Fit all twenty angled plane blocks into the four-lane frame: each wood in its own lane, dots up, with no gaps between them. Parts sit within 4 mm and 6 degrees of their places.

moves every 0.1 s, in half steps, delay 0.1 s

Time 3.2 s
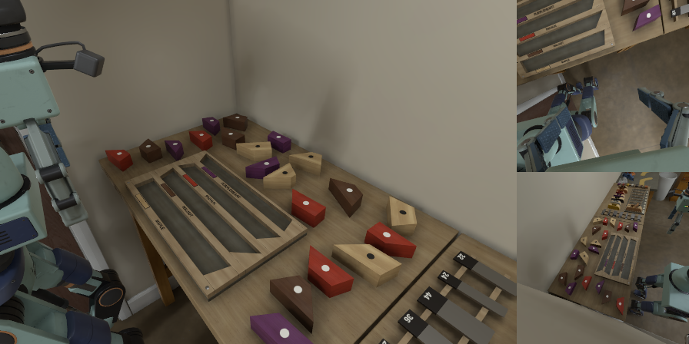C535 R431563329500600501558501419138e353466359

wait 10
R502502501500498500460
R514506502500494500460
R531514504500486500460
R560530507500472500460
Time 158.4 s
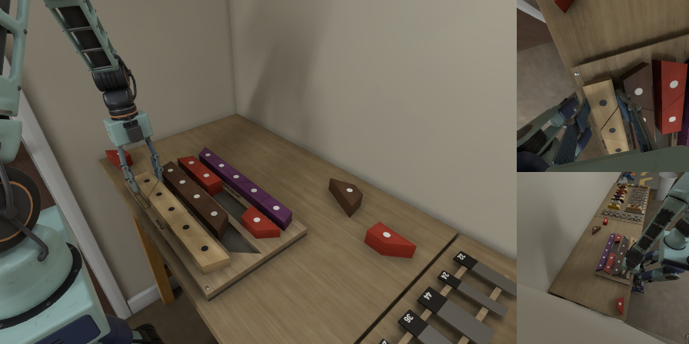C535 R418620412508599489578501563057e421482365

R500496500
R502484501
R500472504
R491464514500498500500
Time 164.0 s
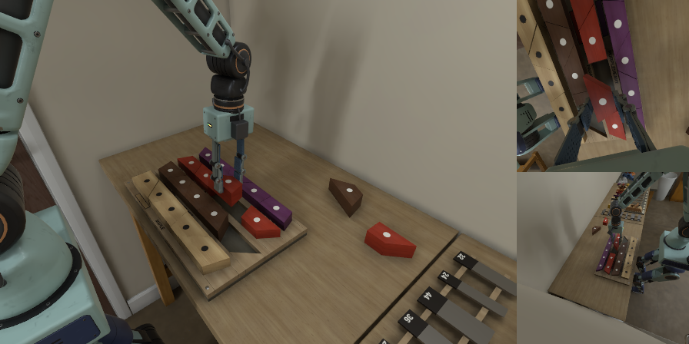C535 R479608392491599493577511563044e449479343

R511530490
R502516496
R500504500
hold
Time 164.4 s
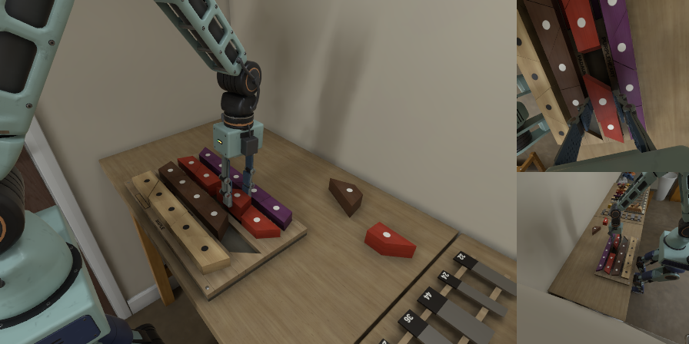C535 R483614389492599493577511563044e453482344

hold
R500504500497502501500
R501510498
R504512502
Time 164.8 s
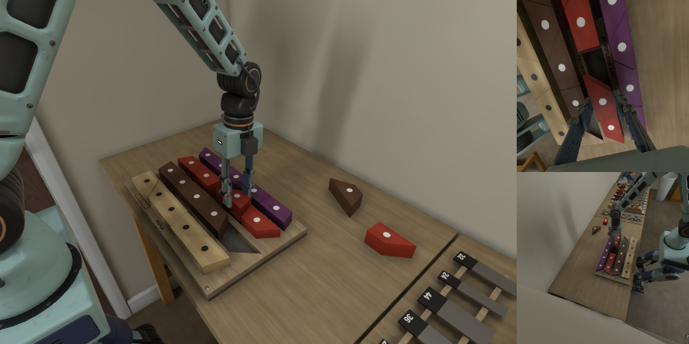C535 R483615388491599492577512562044e453482345

R505510503501500498500
R503510499503500493500
R496512494509500486500
R496510494511500487500
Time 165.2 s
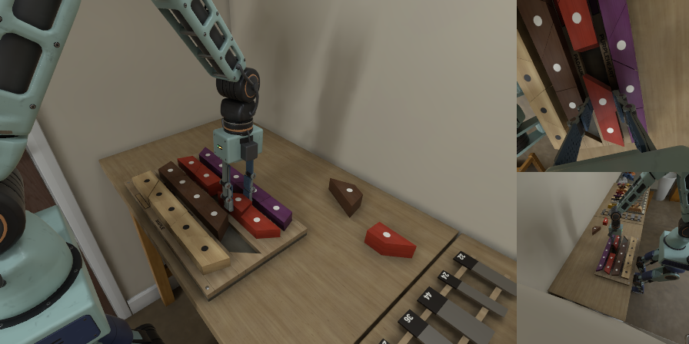C535 R483618388495600493578508562044e454483346

R497510496505500494500
R499508497504500497500
hold
hold
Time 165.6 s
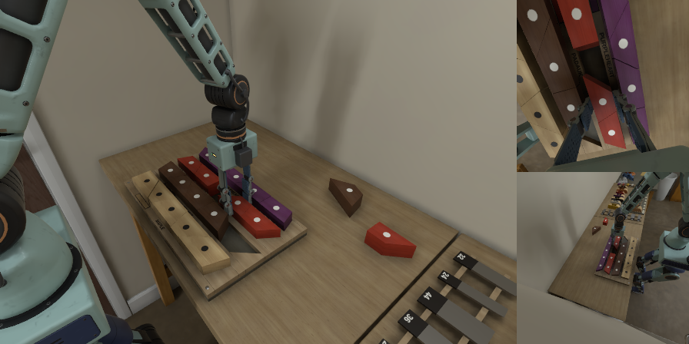C535 R483620387500600498578501562044e451481344

hold
R500484500
R500468500
R498474499
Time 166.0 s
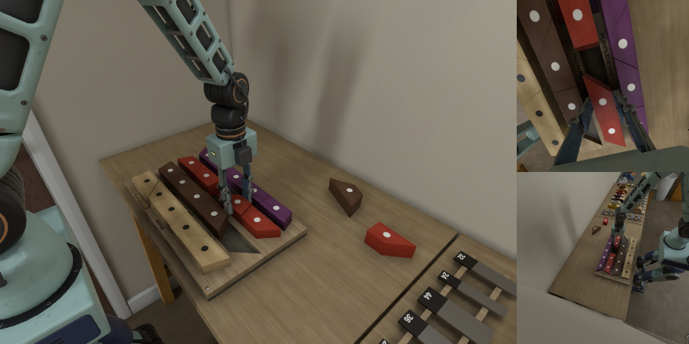C535 R483619387500600498578501562044e450480343

hold
hold
hold
R501498503496500505500
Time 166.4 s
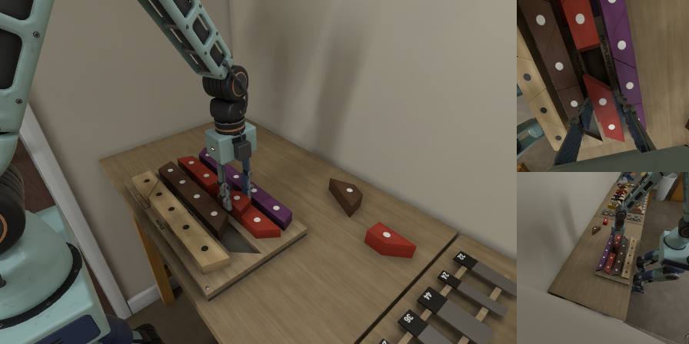C535 R482615387500600498578501562044e449479342

R501496507490500511500
R503498508489500513500
R502500505490500511500
R501504503
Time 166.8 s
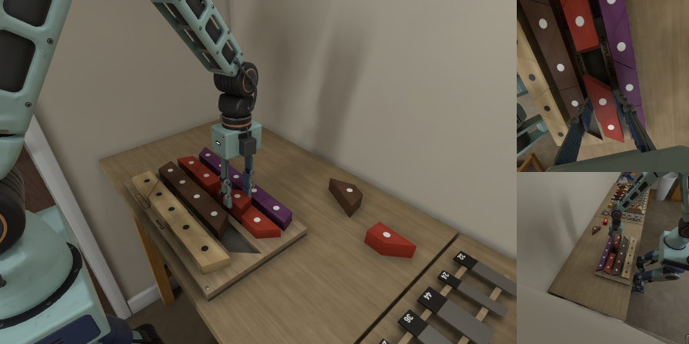C535 R483615388493599492578511562044e452481344

R502508501
R504508502
R504510502
R501512498505500494500
